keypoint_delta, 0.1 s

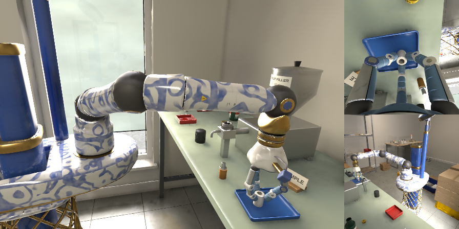R 240 356 444, -1 100 1, -84 -1 54, 20, tips 0 -18 147, 16 9 147, -15 9 147. Base. Camera 396, 1 30 95, 100 -2 0

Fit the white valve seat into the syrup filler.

R500499500487501509514501492t500504497i493496496m507496496 B500500500
